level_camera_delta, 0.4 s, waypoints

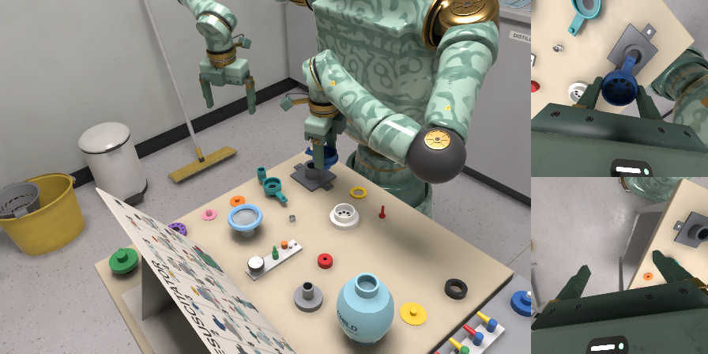R -142 550 969, 0 100 0, 92 0 -40, 110. L 80 615 817, 0 100 1, 50 -1 87, 58. Base. Camera 712, -6 63 77, 100 10 0

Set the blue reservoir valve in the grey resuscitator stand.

R500500500 L491507520500534501494 B500500500
